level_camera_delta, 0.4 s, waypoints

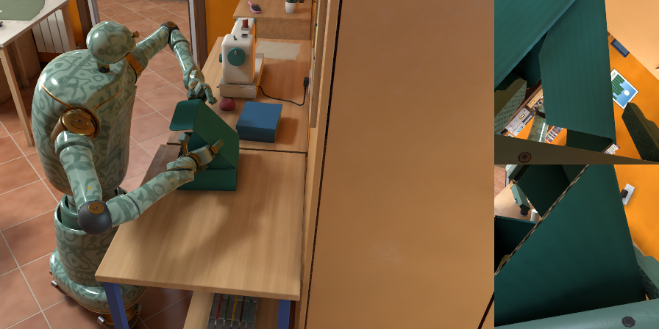R -138 889 1361, 31 19 93, 85 -50 -18, 99. L -162 860 1555, 25 18 -95, 50 -87 -4, 105. Base. Camera 1026, 0 58 82, 100 0 0

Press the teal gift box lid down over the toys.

R500501500500500500499 L517496509508513471500 B500500500
